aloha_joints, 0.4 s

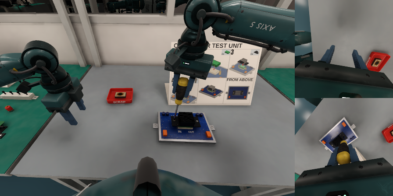R joints 106 34 -86 107 -74 98 -78, 406 -108 1005, 0 -1 -100, 47 88 0, 29. L joints 84 61 -75 121 -88 99 -32, 380 245 921, 0 0 -100, 100 -4 0, 56. Torso joints 316. Base. Head 0 43. Camera 111 0 1249, 73 0 -68, 0 -100 0
[1.463, 1.070, -1.313, 2.120, -1.529, 1.734, -0.567, 0.51, 1.847, 0.596, -1.507, 1.863, -1.291, 1.716, -1.362, 0.26, 0.316, 0.000, 0.000, 0.000, 0.000, 0.750]

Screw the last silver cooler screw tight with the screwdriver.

[1.463, 1.069, -1.313, 2.117, -1.529, 1.734, -0.568, 0.51, 1.892, 0.601, -1.585, 1.864, -1.263, 1.653, -0.450, 0.00, 0.316, 0.000, 0.000, 0.000, 0.000, 0.749]
